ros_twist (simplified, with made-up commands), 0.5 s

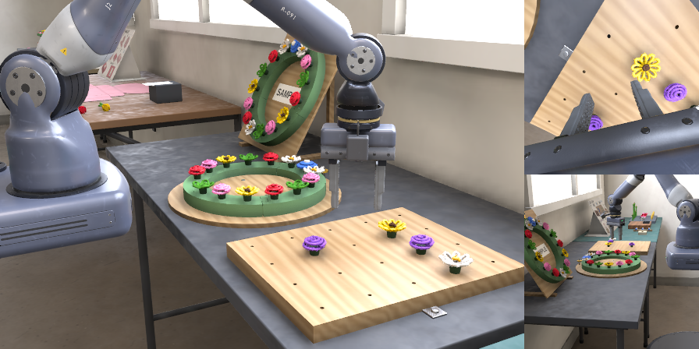R 481 -277 88, 0 0 -100, 82 -58 -1, 56. Base. Camera -17 -1006 396, 40 87 -29, 91 -42 -2

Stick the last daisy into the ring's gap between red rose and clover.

twist: {linear: {x: 0.079, y: -0.249, z: 0.000}, angular: {x: 0.01, y: -0.02, z: 0.14}}
gripper: {position: 0.056}
cmd_vel: {linear: {x: 0.000, y: 0.000}, angular: {z: 0.000}}
